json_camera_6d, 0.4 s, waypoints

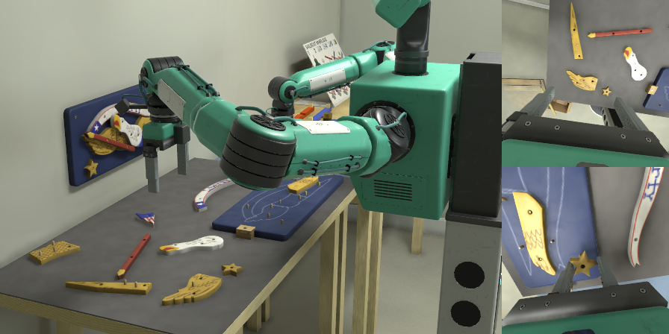R 94 -28 2181, 0 95 31, -91 -13 39, 42. L -166 21 1464, 1 95 31, 39 -28 87, 110. Base. Camera 715, 0 -95 -31
{"right": {"position": [0.094, -0.028, 2.181], "rotation": [-0.407, 0.279, -0.870, -0.913, -0.125, 0.387], "gripper": 0.042}, "left": {"position": [-0.166, 0.021, 1.464], "rotation": [-0.920, -0.115, 0.375, 0.392, -0.284, 0.875], "gripper": 0.110}, "base": [0.000, 0.000, 0.000]}

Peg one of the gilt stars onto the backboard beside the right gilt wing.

{"right": {"position": [0.099, -0.005, 2.184], "rotation": [-0.402, 0.279, -0.872, -0.916, -0.119, 0.384], "gripper": 0.033}, "left": {"position": [-0.167, 0.021, 1.464], "rotation": [-0.920, -0.116, 0.375, 0.392, -0.284, 0.875], "gripper": 0.110}, "base": [0.000, 0.001, 0.000]}
